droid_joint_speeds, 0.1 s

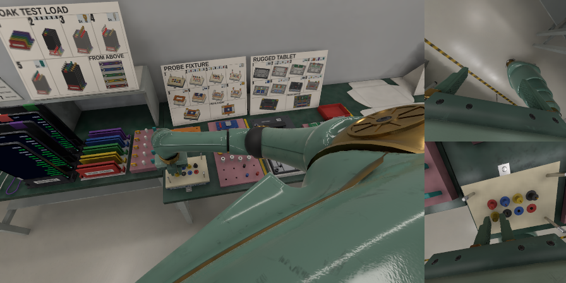R joints 40 20 -61 81 73 -103 110, 435 -123 45, 0 0 -100, -48 -88 0, 19. L joints -1 104 -19 116 113 -74 44, 322 471 254, 0 0 -100, 0 -100 0, 110. Torso joints 425. Base. Head -38 53. Camera 97 -45 679, 47 -37 -80, -62 -79 0

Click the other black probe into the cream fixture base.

[0.08, 0.25, 0.06, 0.58, 0.42, -0.51, 0.44, 0.82, 0.02, 0.02, -0.04, 0.02, 0.00, 0.03, 0.00, 0.00, 0.000, 0.000, 0.000, 0.00, 0.00, 0.00]
